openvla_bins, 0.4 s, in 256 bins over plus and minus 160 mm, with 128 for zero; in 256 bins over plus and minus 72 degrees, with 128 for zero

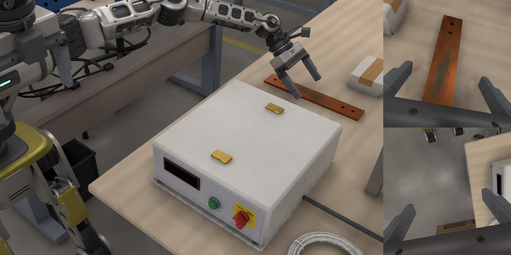R -240 -49 631, 0 76 65, 63 -50 59, 110. L 336 -123 1212, 57 82 8, -63 50 -59, 110. Camera 725, 0 -76 -65

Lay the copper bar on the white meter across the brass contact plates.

128 128 128 128 128 128 255 136 140 129 128 128 128 255
